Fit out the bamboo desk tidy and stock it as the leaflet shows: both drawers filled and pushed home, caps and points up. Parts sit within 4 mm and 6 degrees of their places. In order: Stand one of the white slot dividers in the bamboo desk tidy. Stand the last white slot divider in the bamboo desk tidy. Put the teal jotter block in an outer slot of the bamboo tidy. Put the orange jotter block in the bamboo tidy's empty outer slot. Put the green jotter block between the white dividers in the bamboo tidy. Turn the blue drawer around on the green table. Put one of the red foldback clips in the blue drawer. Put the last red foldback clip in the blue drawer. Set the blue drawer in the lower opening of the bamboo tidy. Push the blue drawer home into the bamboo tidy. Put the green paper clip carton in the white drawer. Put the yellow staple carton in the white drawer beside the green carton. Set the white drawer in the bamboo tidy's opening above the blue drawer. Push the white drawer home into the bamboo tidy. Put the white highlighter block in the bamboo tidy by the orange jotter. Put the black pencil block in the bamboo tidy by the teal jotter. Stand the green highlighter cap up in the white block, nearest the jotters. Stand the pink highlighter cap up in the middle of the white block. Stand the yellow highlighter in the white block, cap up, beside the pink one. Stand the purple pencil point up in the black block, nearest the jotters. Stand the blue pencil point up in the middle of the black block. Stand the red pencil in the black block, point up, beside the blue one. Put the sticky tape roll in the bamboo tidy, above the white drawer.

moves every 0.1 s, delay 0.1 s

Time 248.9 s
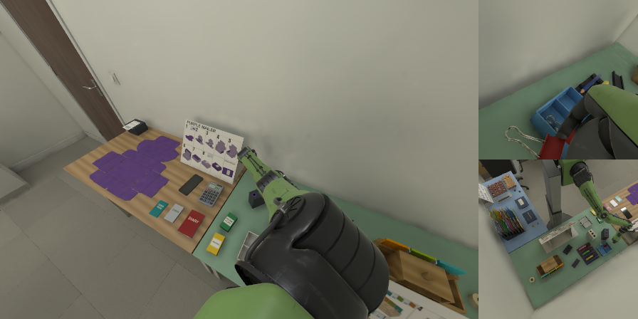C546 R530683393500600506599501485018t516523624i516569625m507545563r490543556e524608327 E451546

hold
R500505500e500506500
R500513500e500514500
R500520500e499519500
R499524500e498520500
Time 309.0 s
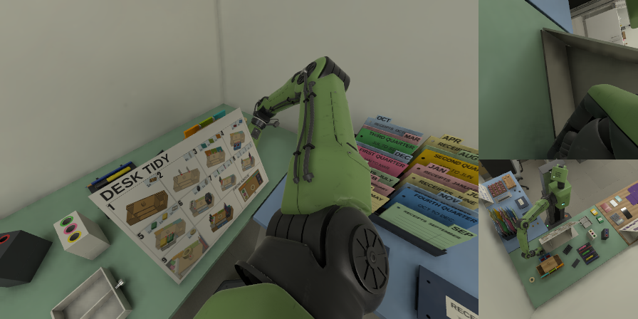C546 R498619378444583510490505401000t521544580i518548625m506544574r490540567e542533345 E451546

R487498509506501497500
R487498509505501497500
R487498509506501497500i499500500
R488498509506501497500
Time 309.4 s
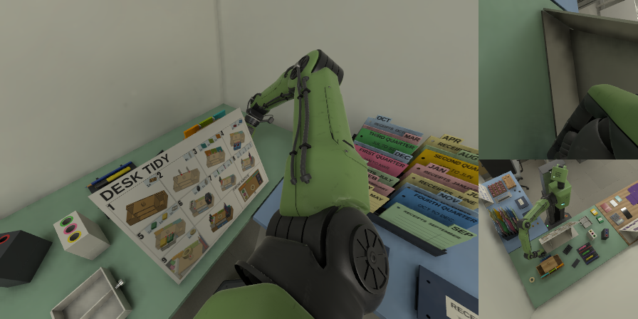C546 R491618383449584519489516402000t521544580i518548625m506544574r490540567e538530346 E451546

R488498509506501497500
R488498508505501497500
R490499506504500498500
R494499504503500498500
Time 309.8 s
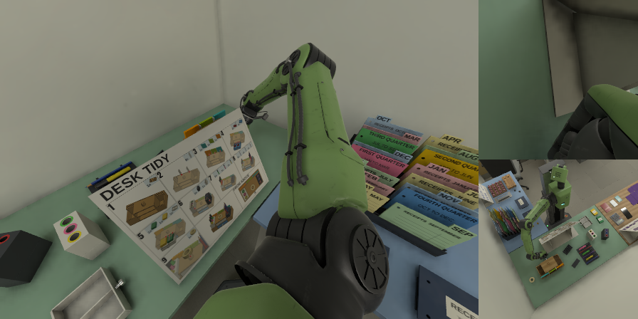C546 R486618387453584527488524404000t521544580i517548625m506544574r490540567e532527346 E451546

R497500502
R500500500500500500500
R505500496498500502500
R509501494496500503500
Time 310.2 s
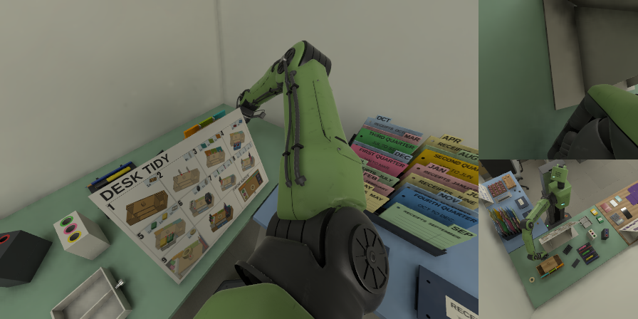C546 R485618388454584529489527404000t521544580i517548625m506544574r490540567e530526346 E451546

R508501495497500502500
R503500498
hold
R499500499500500500500
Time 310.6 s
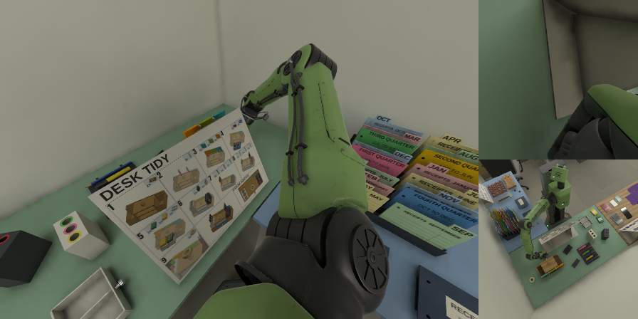C546 R487618386452584526488523403000t521544580i517548625m506544574r490540567e533527346 E451546

R501498501
R508489508499500501500
R516480515498500501500
R520475517497499501500
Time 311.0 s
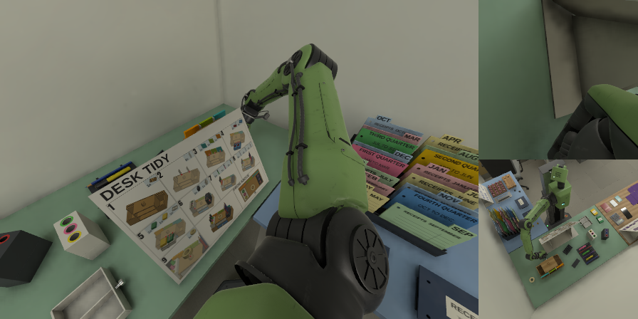C546 R489616388451584525488522403000t521544580i517548625m506544574r490540567e534528346 E451546

R519476515
R511485509499500500500
hold
hold
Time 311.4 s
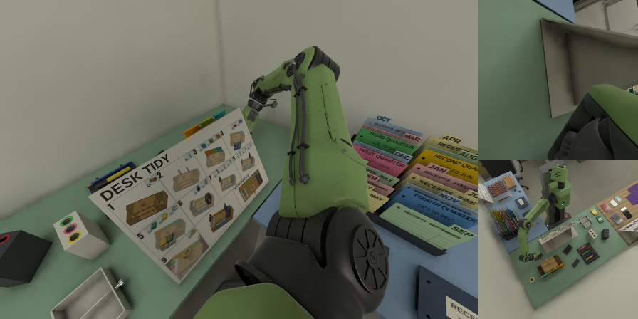C546 R496607394450584522488519403000t521544580i517548625m506544574r490540566e535528346 E451546

hold
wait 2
R500498500
R500493500e500494500
R500488500e500488500
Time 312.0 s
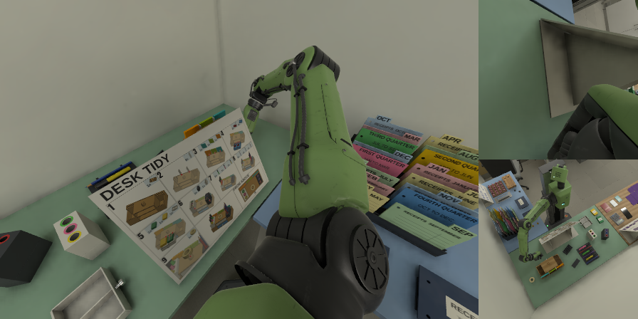C546 R496606394450584522488519403000t521544580i517548625m506544574r490540566e535528346 E451546

R500484499e500484500
R500481499e500481500
R500477499e500479500
R500473499e500477500
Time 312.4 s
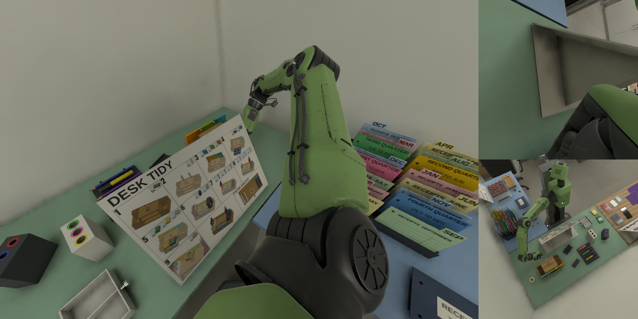C546 R496606394450584522488519403000t521544580i517548625m506544574r490540566e535528346 E451546

R500473499e500477500
R500475499e500478500
R500476499e500478500
R500477499e500478500
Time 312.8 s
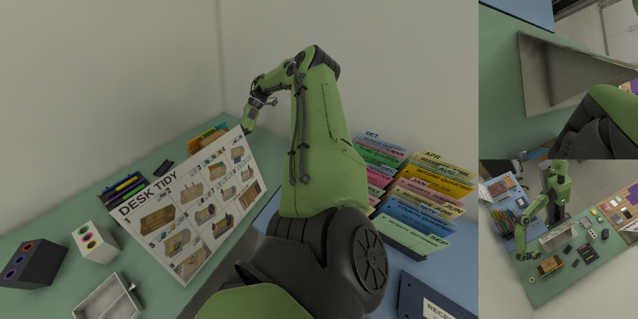C546 R496605394450584522488518402000t521544580i517548625m506544574r490540566e536528346 E451546

R500477499e500478500
R500478499e500478500
R500478499e500478500
R500478499e500478500
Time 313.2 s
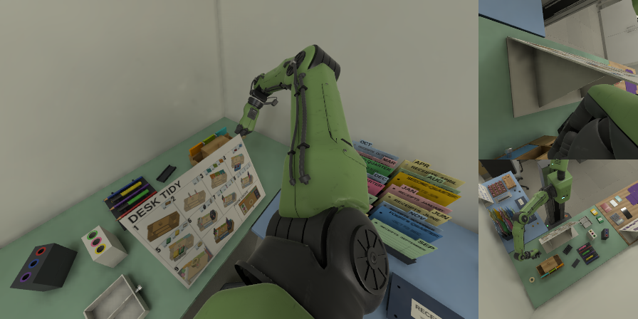C546 R496605394450584522488518402000t521544580i517548625m506544574r490540566e535528346 E451546

R500477499e500478500
R500477499e500478500
R500476499e500478500
R501477499e500478500
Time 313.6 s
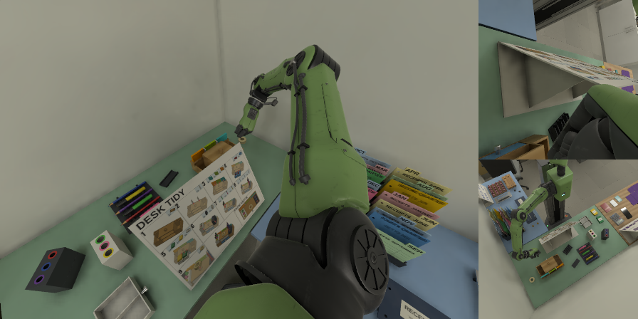C546 R496605394450584522488518402000t521544580i517548625m506544574r490540566e535528346 E451546

R501477499e500478500
R500478499e500478500
R500477499e500478500
R500477499e500478500
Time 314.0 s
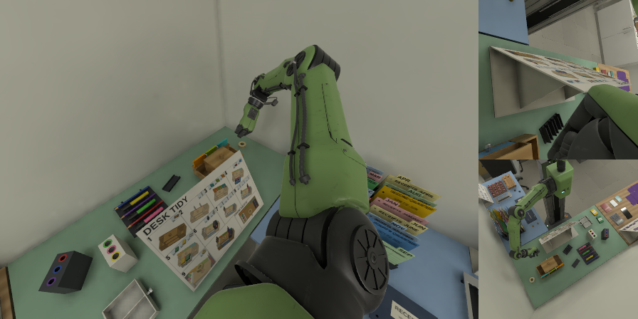C546 R496605394450584522488518402000t521544580i517548625m506544574r490540566e535528346 E451546

R500477499e500478500
R500477499e500478500
R500478499e500479500
R500482499e500479500
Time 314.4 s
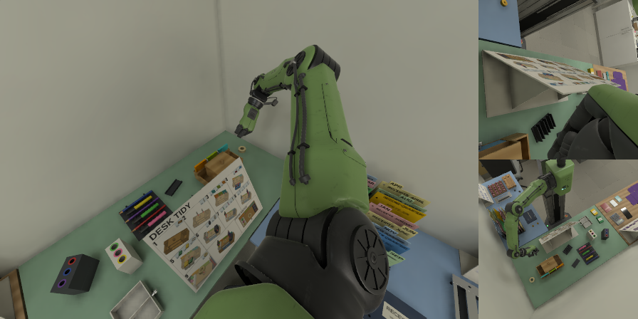C546 R496605394450584522488518402000t521544580i517548625m506544574r490540566e535528346 E451546

R500487499e500483500
R500492500e500490500
R500496500
hold
